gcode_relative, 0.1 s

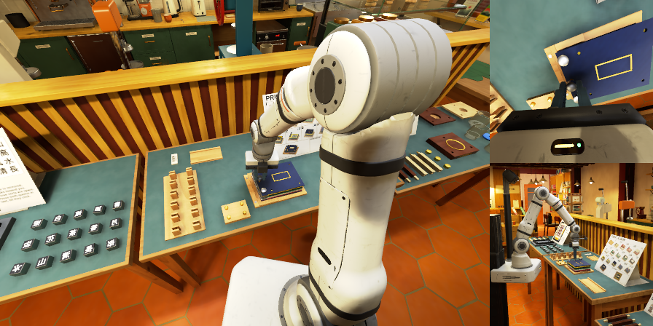R 444 173 81, 0 0 -100, 19 -98 0, 19. Base. Head 9 49. Camera 1 162 667, 65 10 -75, 16 -99 0

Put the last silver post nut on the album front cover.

G91 G1 X0.0 Y0.0 Z-2.7 A0.0 B0.0 C0.3 S0.0
